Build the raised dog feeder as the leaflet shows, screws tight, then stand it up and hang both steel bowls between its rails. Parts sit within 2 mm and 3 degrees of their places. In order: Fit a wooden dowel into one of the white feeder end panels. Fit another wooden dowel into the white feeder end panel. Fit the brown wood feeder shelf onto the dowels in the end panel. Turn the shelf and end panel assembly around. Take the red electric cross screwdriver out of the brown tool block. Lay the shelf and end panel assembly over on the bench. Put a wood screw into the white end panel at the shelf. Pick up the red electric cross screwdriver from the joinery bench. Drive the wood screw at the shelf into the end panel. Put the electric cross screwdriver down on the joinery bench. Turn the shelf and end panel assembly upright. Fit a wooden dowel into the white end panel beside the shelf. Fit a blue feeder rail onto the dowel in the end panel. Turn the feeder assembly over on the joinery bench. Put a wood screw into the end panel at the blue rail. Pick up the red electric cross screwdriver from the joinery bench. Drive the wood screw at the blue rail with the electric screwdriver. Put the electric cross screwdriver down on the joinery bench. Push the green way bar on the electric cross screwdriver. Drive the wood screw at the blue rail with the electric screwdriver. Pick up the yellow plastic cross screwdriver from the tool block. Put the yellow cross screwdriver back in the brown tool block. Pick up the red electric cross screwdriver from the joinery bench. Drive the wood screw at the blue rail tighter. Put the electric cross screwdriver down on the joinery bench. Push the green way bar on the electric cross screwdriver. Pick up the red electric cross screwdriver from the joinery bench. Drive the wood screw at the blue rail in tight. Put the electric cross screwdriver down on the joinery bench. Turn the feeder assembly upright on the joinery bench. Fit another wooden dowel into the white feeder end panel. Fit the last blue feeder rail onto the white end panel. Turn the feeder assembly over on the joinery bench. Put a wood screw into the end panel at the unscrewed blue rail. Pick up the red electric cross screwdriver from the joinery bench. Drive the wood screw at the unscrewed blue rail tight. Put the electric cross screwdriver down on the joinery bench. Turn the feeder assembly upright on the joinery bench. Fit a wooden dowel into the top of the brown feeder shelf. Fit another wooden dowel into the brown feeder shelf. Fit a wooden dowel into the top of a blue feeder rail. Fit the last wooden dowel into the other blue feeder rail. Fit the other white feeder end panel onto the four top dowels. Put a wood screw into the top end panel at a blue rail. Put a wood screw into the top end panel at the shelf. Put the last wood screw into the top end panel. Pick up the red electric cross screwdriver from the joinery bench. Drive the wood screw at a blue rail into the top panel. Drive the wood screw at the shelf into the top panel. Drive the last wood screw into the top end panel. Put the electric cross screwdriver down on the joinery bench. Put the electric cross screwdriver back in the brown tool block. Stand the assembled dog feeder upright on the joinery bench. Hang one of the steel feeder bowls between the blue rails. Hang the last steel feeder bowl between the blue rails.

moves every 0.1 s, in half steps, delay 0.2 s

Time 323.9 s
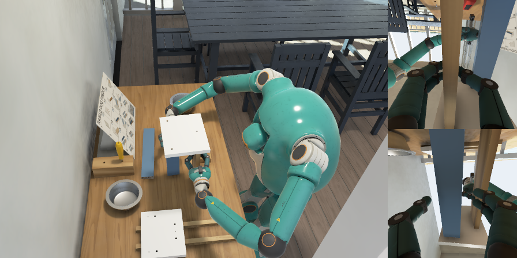C543 R483778525508499400600501508080t500450646i512548647m488548647e543758617 L510763495488500599401500488011t500514644i512485647m488486647e569748386

Lt500465477i500530484
Rt500496501i500504501m500504501
Rt500487502i500513502m500513502
Rt500483502i500519501m500521501
Rt500481499i500519499m500521499
Ri500514498
Rt500491498
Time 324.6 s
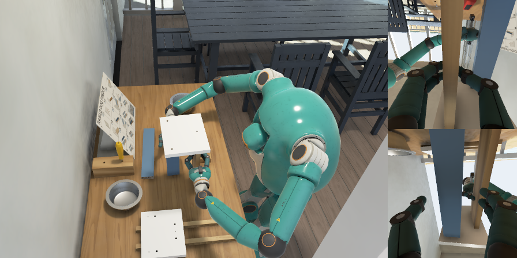C543 R483778525508499400600501508110t500436648i512563648m488564648e543758617 L510763495488500599401500488011t500514644i512485647m488486647e569748386

hold
hold
R501512502510498503500t500505500i500496500m500496500
R503524500521498505500t500512500i500488500m500489500
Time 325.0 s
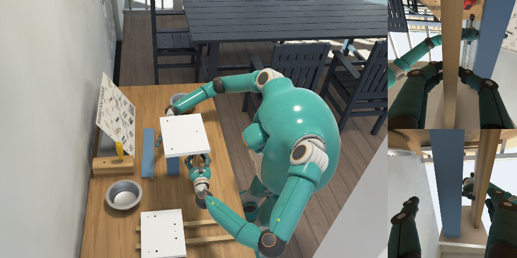C543 R483778525508499400600500508126t500425646i512573647m488573647e543758617 L510763495488500599401500488011t500514644i512485647m488486647e569748386

R504540499535496507500t500512500m500489500
R504554499546494508500t500510499i500489499m500490499
R504562499553494511500t500507499i500489499m500490499
R508564501557494513500t500506500i500489500m500489500
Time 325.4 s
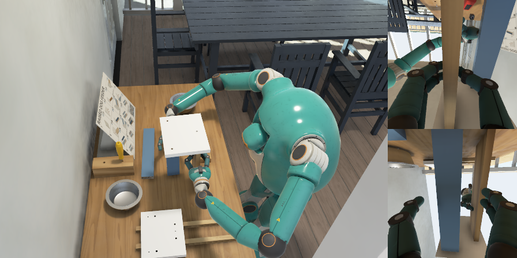C543 R484785525510519402599503511108t500437646i512562647m488562647e541754618 L510763495488500599401500488011t500514644i512485647m488486647e569748386

R517554503557492513500t500505500i500488500m500488500
R526536505557490513500t500506500i500487496m500488498
R545506511557486513500t500508500i500488493m500488494
R563480515554482513500t500508500i500487485m500487487 Lt500465478
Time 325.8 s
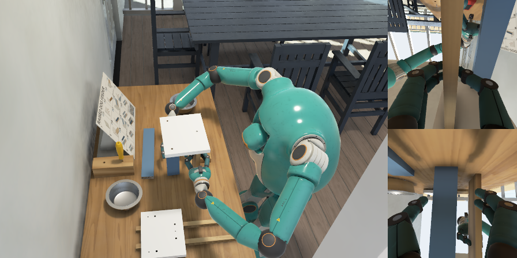C543 R487798525511557418598506518087t500444646i512548646m488549647e535743619 L510763495488500599401500488011t500514644i512485647m488486647e569748386

R574470520552482514500t500509498i500488487m500488486
R575470527549482513500t500509495i500489492m500489490
R566478549548480514500t500509491i500490497m500490495e497424502
R554490574547478513500t500510488i500488500m500490499
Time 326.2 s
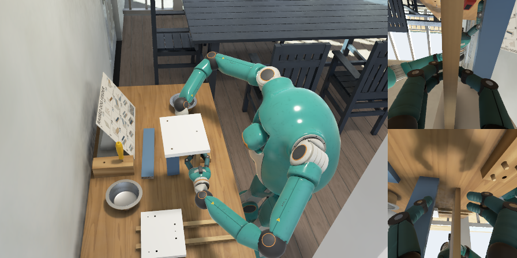C543 R501796530512585448594507533060t500454645i512531632m488532633e531723621 L510763495488499599401500488011t500514644i512485647m488486647e569748386

R545502596542478514500t500511489i500489500m500488500
R540510605539480513500t500510493i500495500m500495500
R534510597534482512500t500507497i500496500m500495500
R528508581528484511500t500506499m500497500
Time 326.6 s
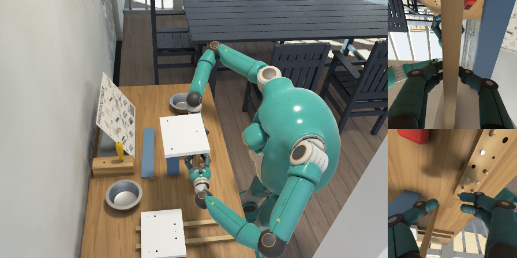C543 R512795547507598479587504548034t500468631i512519631m488520631e533710623 L510763495488499599401500488011t500514644i512485647m488486647e569749386

R519506556520488507500t500505500m500497500
R512504533512494503500t500508500
R506504518
R503502508503498500500t500506500
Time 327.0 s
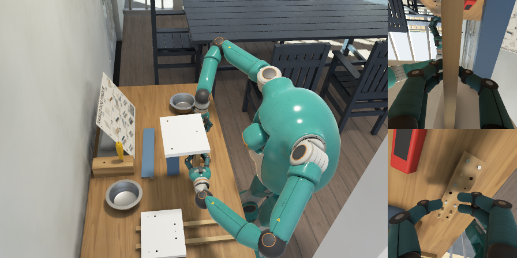C543 R517796563500600498582501557024t500475630i512516631m488516631e539707629 L510763495488500599401500488011t500514644i512485647m488486647e569749386

Rt500500499i500499500m500499500
Rt500503498i500496498m500496498
Rt500502500i500500499m500499500
Rt500503499i500498499m500498499
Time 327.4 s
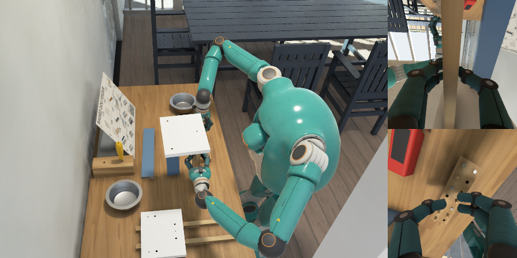C543 R518797565500600500581500558018t500481629i512516631m488516631e540707630 L510763495488500599401500488011t500514644i512485647m488486647e569749386

Rt500501501i500502501m500502501
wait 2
R500506500t500501500i500499500m500499500
R500516500t500504498i500496499m500496499
R500528500t500502499i500498499m500499499e489510488
R499538498t500505498i500497498m500497498 Lt500466479i500531483
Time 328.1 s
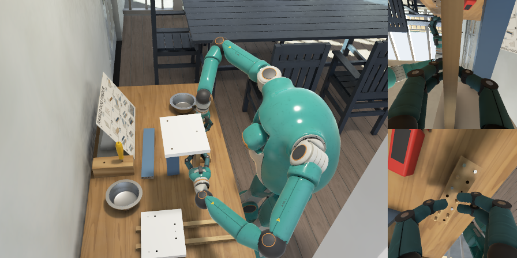C543 R518797565500600500581500558015t500483629i512515631m488515631e539707630 L510763495488500599401500488011t500514644i512485647m488486647e569748386

R499542498500498500500t500499501i500501500m500501500
R500542500i500501501m500501501
R500532500
R501522502
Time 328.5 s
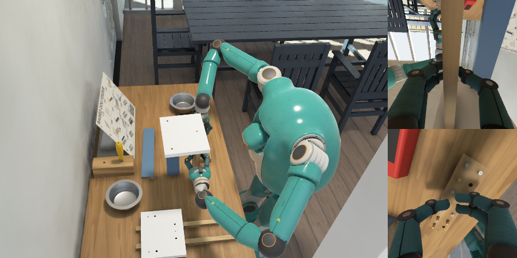C543 R517805565500600500581500559008t500487628i512512629m488513629e537710628 L510763495488500599401500488011t500514644i512485647m488486647e569748386

R500512500
R500506500
hold
hold
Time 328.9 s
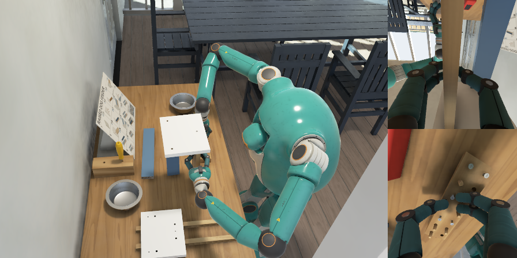C543 R517810565500600500581500559011t500485629i512514630m488514630e536714627 L510763495488500599401500488011t500514644i512485647m488486647e569748386

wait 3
R500502500
hold
R502506499
R500508500
R500508500
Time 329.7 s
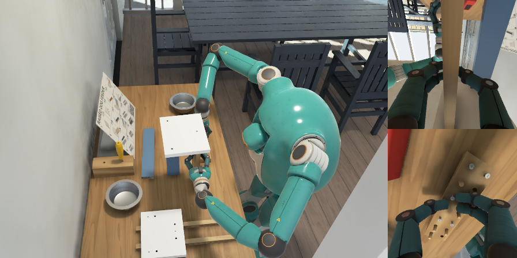C543 R517810565500600500581500559012t500485629i512514630m488514630e536714627 L510763495488500599401500488011t500514644i512485647m488486647e569748386

R500506500
hold
R500502500
hold
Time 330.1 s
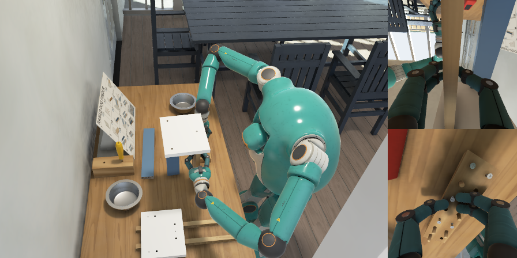C543 R517812564500600500581500559012t500485629i512514630m488514630e536715627 L510763495488500599401500488011t500514644i512485647m488486647e569748386

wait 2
Rt500505500i500495500m500495500
hold
Rt500505500i500495500
Rt500504500i500495500m500495500
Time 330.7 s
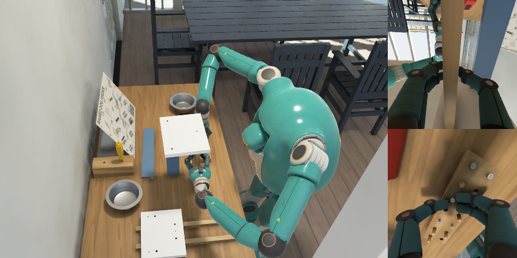C543 R517812564500600500581500559010t500486629i512513631m488513630e536715627 L510763495488500599401500488011t500514644i512485647m488486647e569748386

Rt500499500i500499500m500495500
Rt500499500m500498500
Rt500501498i500498498m500500499
hold
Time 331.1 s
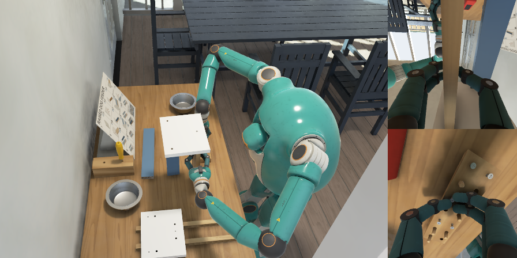C543 R517812564500600500581500559001t500490630i512509631m488507630e536715627 L510763495488500599401500488011t500514644i512485647m488486647e569748386

Rt500503499i500497499
hold
hold
Rm500499500
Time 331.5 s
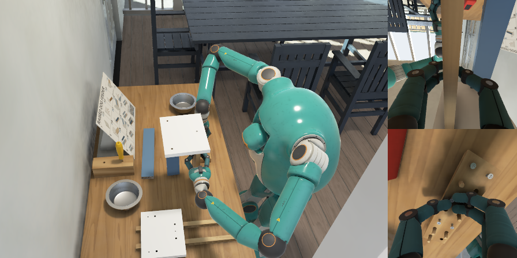C543 R517812564500600500581500559000t500490629i512508630m488507630e536715627 L510763495488500599401500488011t500514644i512485647m488486647e569748386

hold
R500496500 Lt500466480i500531482m500531482
R500494500
R500492500
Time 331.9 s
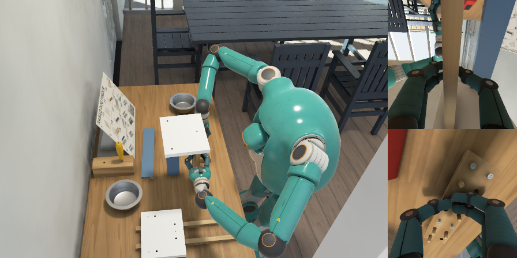C543 R517812564500600500581500559000t500491629i512508631m488506630e536715627 L510763495488500599401500488011t500514644i512485647m488486647e569748386

R500488500
R500488500
R500490500
hold
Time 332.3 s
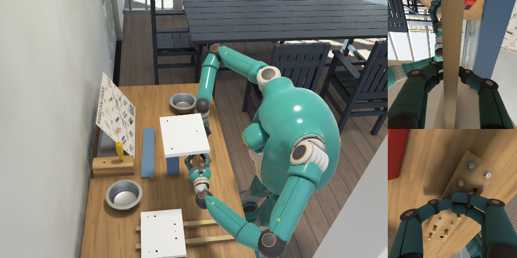C543 R517810565500600500581500559000t500491629i512508631m488506629e536714627 L510763495488500599401500488011t500514645i512486646m488486646e569748386

R500498500
hold
hold
hold
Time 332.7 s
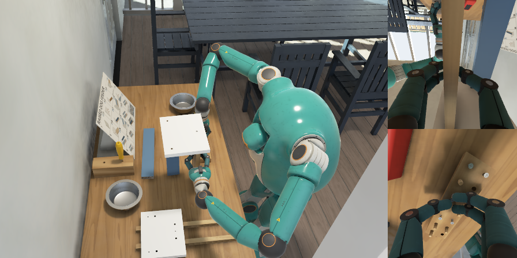C543 R517809565500600500581500559000t500491629i512508631m488506629e536714627 L510763495488500599401500488011t500514645i512486646m488486646e569748386

Ri500496498
Ri500498499
Rt500501500i500499500
Rt500499500i500501500m500501500
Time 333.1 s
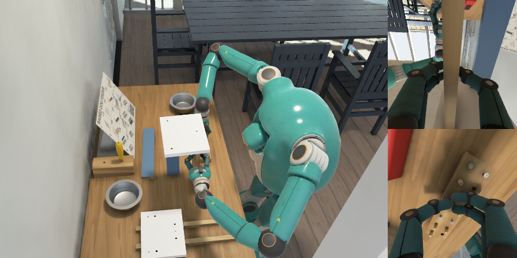C543 R517809565500600500581500559000t500491629i512508631m488506629e536714627 L510763495488500599401500488011t500514645i512486646m488486646e569748386

Rt500497500i500503500m500503500
Rt500496500i500504500m500504500
Rt500494500i500506499m500507500
Rt500494500i500507500m500508501
